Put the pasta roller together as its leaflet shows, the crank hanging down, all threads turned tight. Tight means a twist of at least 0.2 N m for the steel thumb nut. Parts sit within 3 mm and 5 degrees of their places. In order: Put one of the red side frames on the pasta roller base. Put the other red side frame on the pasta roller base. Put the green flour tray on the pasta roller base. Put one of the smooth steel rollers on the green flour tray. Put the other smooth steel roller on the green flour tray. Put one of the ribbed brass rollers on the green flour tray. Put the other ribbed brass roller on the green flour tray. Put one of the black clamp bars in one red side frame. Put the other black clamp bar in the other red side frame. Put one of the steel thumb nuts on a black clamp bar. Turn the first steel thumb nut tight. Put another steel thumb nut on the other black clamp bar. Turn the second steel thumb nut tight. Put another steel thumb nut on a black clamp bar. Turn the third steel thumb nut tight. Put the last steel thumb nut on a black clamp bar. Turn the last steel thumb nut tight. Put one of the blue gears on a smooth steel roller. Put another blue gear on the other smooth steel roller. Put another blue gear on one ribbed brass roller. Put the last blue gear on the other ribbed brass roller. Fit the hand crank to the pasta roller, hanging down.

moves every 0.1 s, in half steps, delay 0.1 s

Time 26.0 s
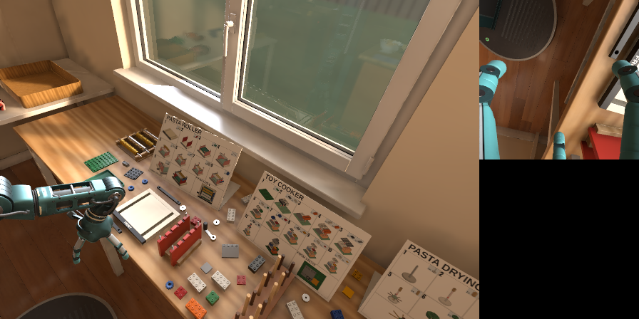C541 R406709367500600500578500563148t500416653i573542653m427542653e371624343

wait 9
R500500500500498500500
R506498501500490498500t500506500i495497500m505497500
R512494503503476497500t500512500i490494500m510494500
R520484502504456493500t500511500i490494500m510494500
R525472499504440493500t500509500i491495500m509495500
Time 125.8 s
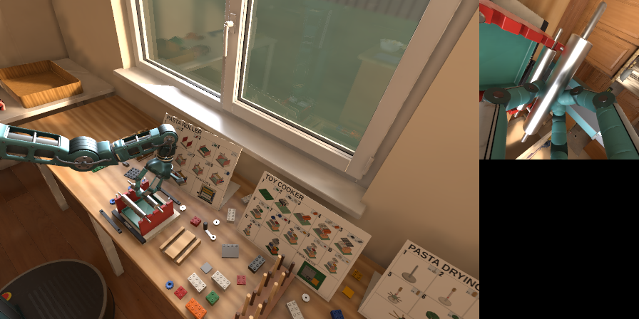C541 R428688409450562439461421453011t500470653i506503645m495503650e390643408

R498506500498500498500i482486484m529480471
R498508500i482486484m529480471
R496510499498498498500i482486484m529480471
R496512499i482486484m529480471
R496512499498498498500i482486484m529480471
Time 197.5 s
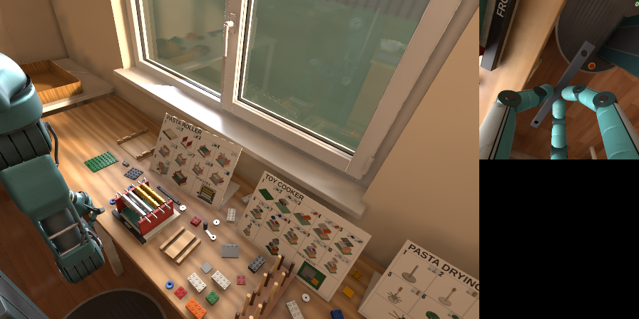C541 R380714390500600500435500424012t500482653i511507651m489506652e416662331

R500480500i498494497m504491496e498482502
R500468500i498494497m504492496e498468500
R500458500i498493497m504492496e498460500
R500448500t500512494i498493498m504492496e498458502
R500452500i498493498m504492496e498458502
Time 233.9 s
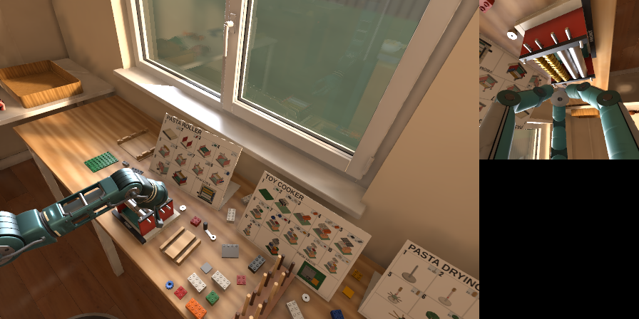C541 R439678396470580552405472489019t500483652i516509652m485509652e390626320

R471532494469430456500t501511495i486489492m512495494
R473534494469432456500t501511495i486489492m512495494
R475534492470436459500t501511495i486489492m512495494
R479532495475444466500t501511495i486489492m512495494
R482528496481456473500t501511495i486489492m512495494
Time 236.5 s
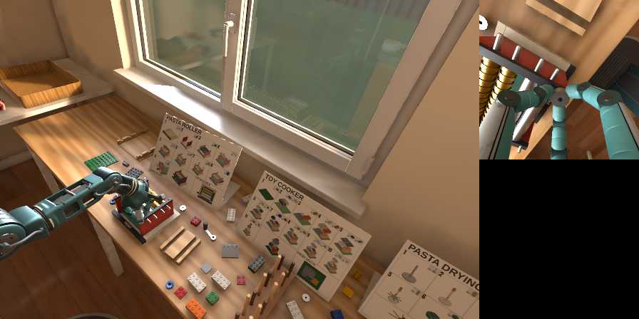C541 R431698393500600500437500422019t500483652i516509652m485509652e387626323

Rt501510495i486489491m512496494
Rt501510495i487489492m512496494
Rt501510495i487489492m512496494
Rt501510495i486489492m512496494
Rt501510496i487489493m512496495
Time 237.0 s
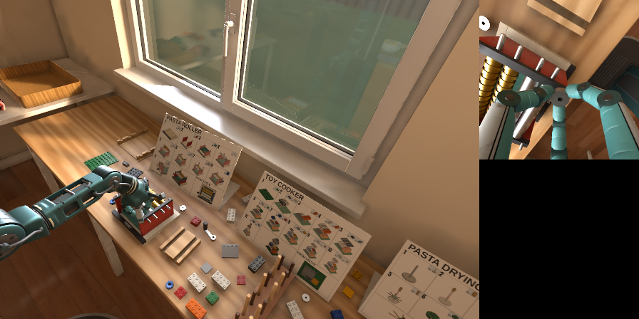C541 R431697393501600500437501422019t500483652i516509652m485509652e387626323

R502502500t501510496i487489493m512496495
R500506500t501510496i486489492m512496495
R500508500t501510495i486489492m512496495
Rt501510495i486489492m512496495
Rt501510495i486489492m512496495
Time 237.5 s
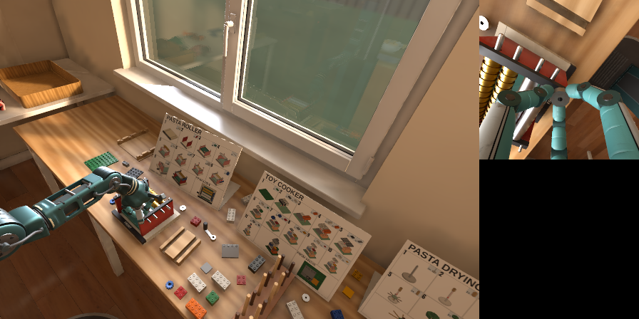C541 R431698393500600500437501422019t500483652i517510652m485509652e387626323

Rt501510495i486489492m512496494
Rt501510496i486489492m512496495
R502500500500520502500t501511495i482487489m514495493
R502500500500548502500t501512495i482486489m515495493
R502500500500572502500t501512494i482487489m515495493
R502500502500588500500t501512494i484488490m515495492
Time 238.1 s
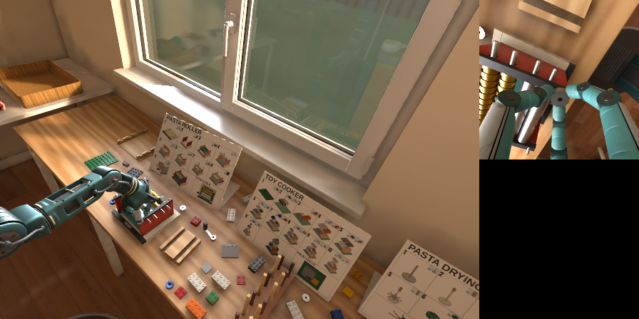C541 R431698393499600500421500439019t500483652i516509652m485509652e387626325

R500500502500600500500t501512494i484488490m515495492
R500500502500608500500t501512494i484488490m515495493
R502500502500612502500t501512494i484487490m515495493
R502500502500612502500t501512494i484487490m514495493
R500500502498612502500t501512494i484487490m514495493
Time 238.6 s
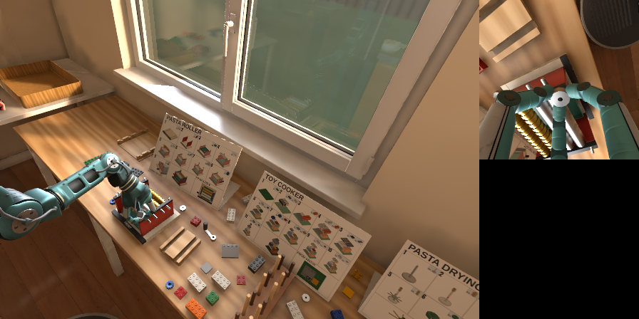C541 R431698392499600501405499530019t500483652i517510652m485509652e392622340

R500500502498614502500t501512494i484487490m514495493
R500500502500614502500t501512494i484487490m514495493
R500500502500614502500t501512494i484487490m514495493
R500500502500612502500t501512494i484487490m514495493
R500500502500612502500t501512494i484487490m514496493
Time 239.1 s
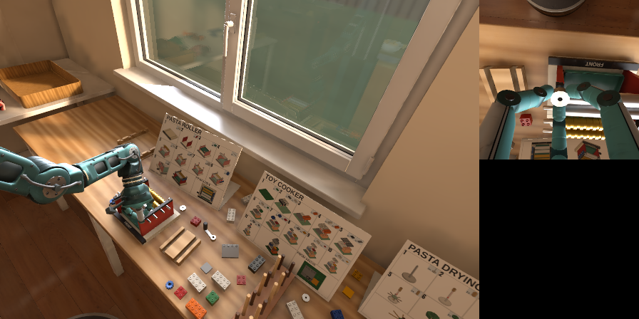C541 R431698392500600501469499595019t500483652i516510652m485509652e400614353

R500498502501614504500t501512494i484487490m514496493
R500498502501616504500t501512494i484487490m514496493
R499500504502614502500t501512494i484487490m514496493
R499498504502614502500t501512494i484487490m514496493
R499498504502614502500t501513494i484487490m514496494
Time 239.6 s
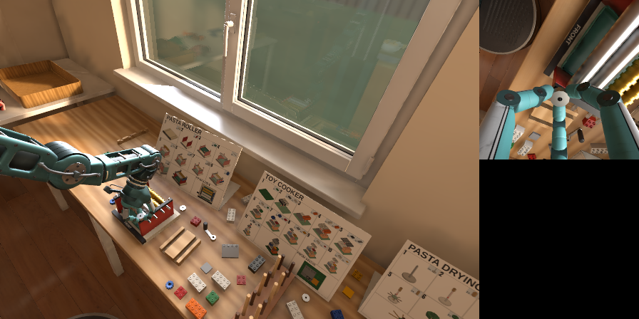C541 R431698392501600499574500567019t500483652i516509652m485509652e411610355

R499500504504614501500t501512495i484487490m514496494
R499498504504614501500t501512495i484487490m514496494
R499498504502614500500t501513494i484487490m514495493
R499500504502614502500t501513494i483487489m514495493
R499498504502614500500t501512494i483487489m515495493
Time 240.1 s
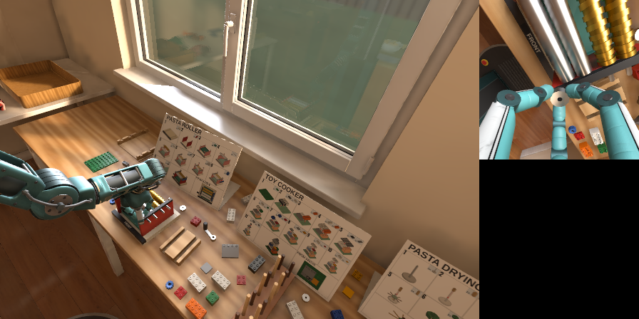C541 R430698392500600499598500479019t500483652i516509652m485509652e407618342

R502498502502612500500t501512494i484487490m515495493
R502498502502612500500t501512494i484487490m515495493
R502498502500610500500t501512494i484487490m515495493
R500498502500604500500t501512494i484487490m515495493
R500498502500598498500t501512494i484488490m515495493
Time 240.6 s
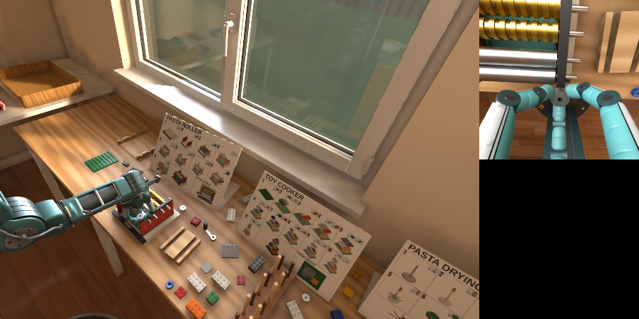C541 R430698392499600500530500405019t500483652i516509652m485509652e394625327

R500498502500588498500t501512494i484488490m515495493
R500498502502574500500t501512494i484488490m515495493
R500498502502544500500t501512494i484487490m515495493
Rt501512494i484487490m515495493
Rt501512494i484487490m515495493
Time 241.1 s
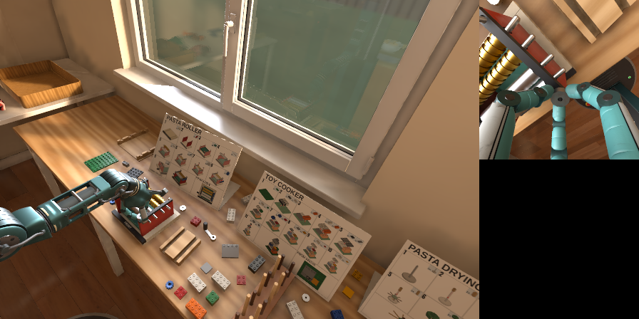C541 R430698393499600501461500408019t500483652i516509652m485509652e388626323

R502498502500500500500t501512494i484487490m515495493
R500500500t501512494i484487490m515495493
Rt501512495i484487490m515495493
Rt501512495i484487490m515496493
Rt501512495i484487490m515496493
Rt501510495i486489492m513496494
Rt500504498i494495497m505498498
R500498502498496498500t500499500i501500500m499500500
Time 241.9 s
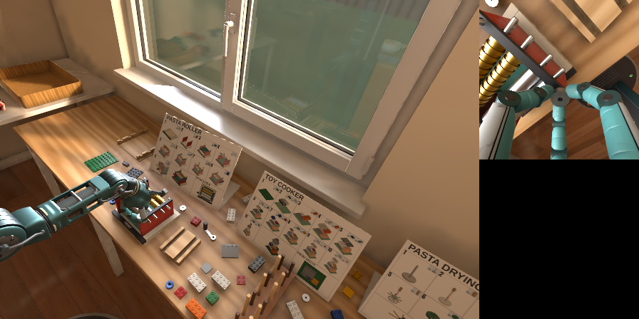C541 R430698393499600501460500408019t500483652i517510652m485509652e388626322

R500498502498470498500t500499500
R500498502498438500500t500498500i501501500m499501500
R502500500500418502500t500498500i501501500m498501500
R502500500500404502500t500495500i503502500m496502500
R502500500500394500500t500495500i503502499m496502499
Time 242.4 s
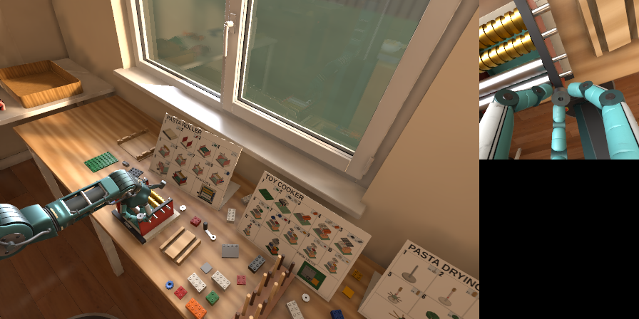C541 R430698393500600499516499401026t500479652i520511653m482511653e392625326

R502500500500388500500i502501500m497502500
R502500500500384500500
R500498500500382500500
R500498500500382502500
R500500500498384502500
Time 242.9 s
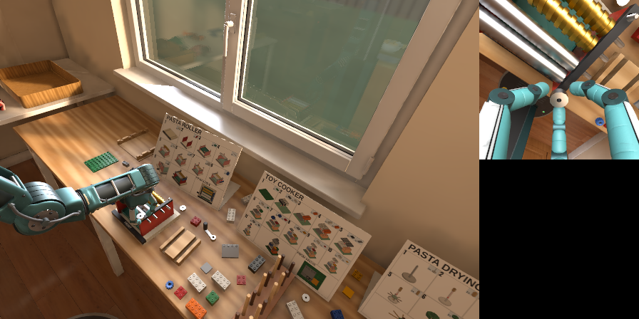C541 R431698393501600500591499457033t500476652i522513653m479512652e403621337

R500500500498384500500
R500500500498384500500
R500500500498382500500
R498498500500382502500
R498498502500382502500
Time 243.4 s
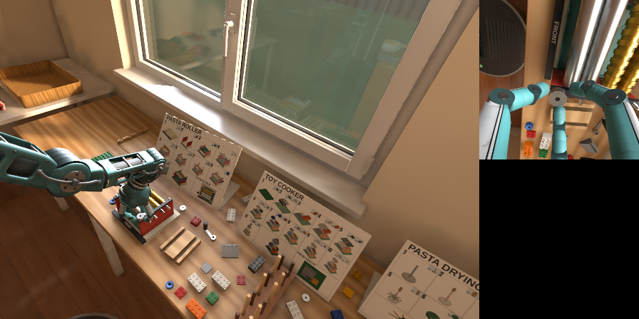C541 R431698393500600500572500569033t500476652i522513653m479512652e411609356

R500500502500384500500
R500500500500384498500
R498500500500382498500
R498500500498382500500
R498500500498384500500
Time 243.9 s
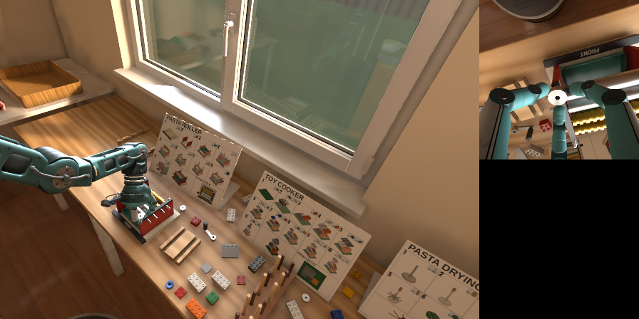C541 R431698393500600500471500596033t500476652i522513653m479512652e400613355

R500500500500384500500
R498500498500382498500
R498500498500384498500
R498500498500384500500
R500500498500384500500
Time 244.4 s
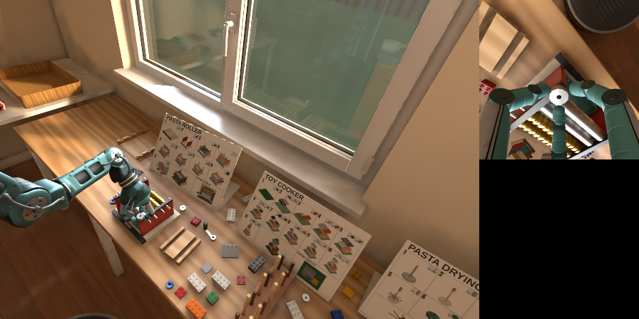C541 R430697393500600499402500518033t500476652i522513653m479512652e390623337

R500500498500388500500
R500500498502394500500
R500500500502404500500
R500500500502414500500
R502500500502438498500
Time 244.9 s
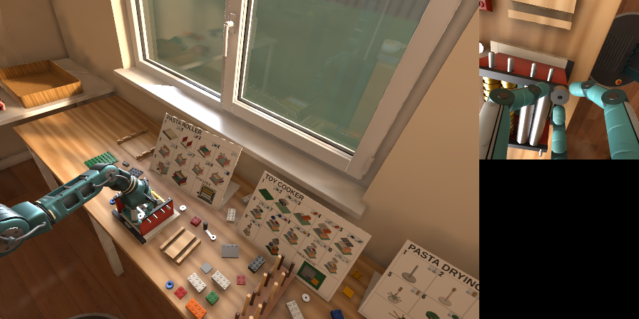C541 R430697393500600499423499437033t500476652i522513653m479512652e387626325

R504500499500472498500
R502500500500492500500
hold
hold
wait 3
R498500498
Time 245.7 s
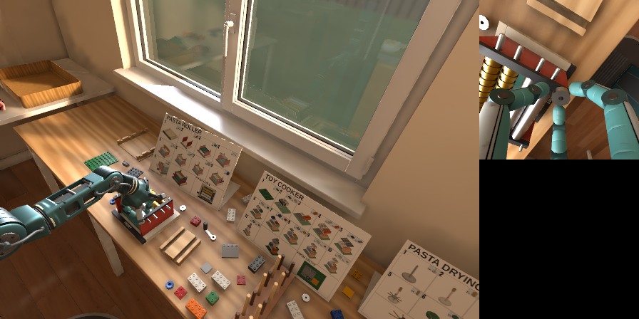C541 R431697393500600500437500422033t500476652i522513653m479512652e387626323

hold
hold
Ri499499500
R500502500500502500500t500505500i495497500m504498500
R500504500500504500500
R500502500500506500500t500505500i495497500m504497500
